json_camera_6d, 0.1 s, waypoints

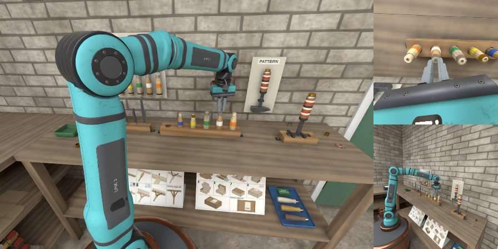R 173 -79 846, 1 87 49, -99 9 -13, 12. Camera 507, -1 -87 -49
{"arm": {"position": [0.173, -0.079, 0.846], "rotation": [0.160, 0.487, -0.859, -0.987, 0.090, -0.133], "gripper": 0.012}}

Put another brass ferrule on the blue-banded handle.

{"arm": {"position": [0.202, -0.136, 0.803], "rotation": [0.158, 0.492, -0.856, -0.987, 0.090, -0.130], "gripper": 0.012}}
